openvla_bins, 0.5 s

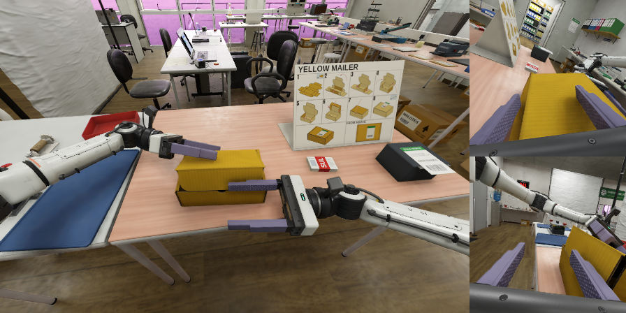R -3 108 383, -100 2 -1, -2 -69 72, 85. L -60 -13 508, 98 19 4, 1 17 -98, 103. Base. Head 0 44. Camera 1242, 0 -72 -70

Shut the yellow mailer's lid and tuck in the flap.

142 137 114 128 128 128 89 128 135 130 159 128 128 198 128 128 128 128 128
